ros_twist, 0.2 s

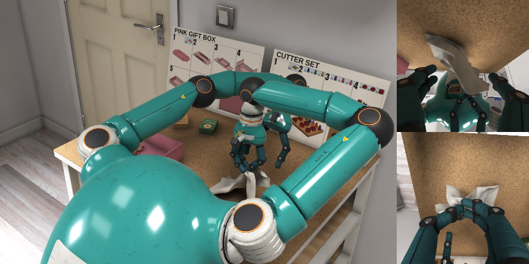R 376 -34 159, 0 0 -100, -6 100 0, 0, tips 0 -6 143, 12 6 145, -12 7 145. L 489 -14 126, -67 1 -74, -1 -100 -1, 97, tips 0 58 146, 12 -56 147, -12 -57 147. Base. Camera -496 -550 897, 67 53 -53, 62 -78 0

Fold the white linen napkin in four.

right_twist: {linear: {x: -0.003, y: 0.022, z: 0.035}, angular: {x: 0.00, y: 0.00, z: 0.00}}
right_gripper: {position: 0.000}
right_thumb: {thumb_x: 0.000, thumb_y: 0.000, thumb_z: 0.000}
right_index: {index_x: 0.000, index_y: 0.000, index_z: 0.000}
right_middle: {middle_x: 0.000, middle_y: 0.000, middle_z: 0.000}
left_twist: {linear: {x: -0.008, y: -0.004, z: 0.008}, angular: {x: -0.01, y: 0.08, z: 0.00}}
left_gripper: {position: 0.097}
left_thumb: {thumb_x: 0.000, thumb_y: 0.000, thumb_z: 0.000}
left_index: {index_x: 0.000, index_y: 0.000, index_z: 0.000}
left_middle: {middle_x: 0.000, middle_y: 0.000, middle_z: 0.000}
cmd_vel: {linear: {x: 0.000, y: 0.000}, angular: {z: 0.00}}
